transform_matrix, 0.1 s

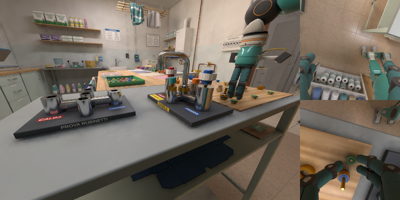R 269 -517 905, 1 3 -100, -7 100 3, 24, tips 0 -21 145, 12 20 146, -12 20 146. L 301 380 1116, 0 0 -100, 0 -100 0, 126, tips 0 75 145, 12 -74 147, -12 -74 147. Base. Head -38 20. Camera 176 -57 1010, 74 -58 -34, -62 -79 0
right matrix: -0.997 -0.074 0.009 0.269 -0.073 0.997 0.028 -0.517 -0.011 0.027 -1.000 0.905; gripper: 0.024; thumb: 0.000 -0.021 0.145; index: 0.012 0.020 0.146; middle: -0.012 0.020 0.146
left matrix: 1.000 -0.001 0.004 0.301 -0.001 -1.000 0.003 0.380 0.004 -0.003 -1.000 1.116; gripper: 0.126; thumb: 0.000 0.075 0.145; index: 0.012 -0.074 0.147; middle: -0.012 -0.074 0.147
base: 0.000 0.000 0.000
head: -0.665 0.349

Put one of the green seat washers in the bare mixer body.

right matrix: -0.997 -0.074 0.009 0.269 -0.073 0.997 0.028 -0.516 -0.011 0.027 -1.000 0.891; thumb: 0.000 -0.022 0.145
head: -0.662 0.348
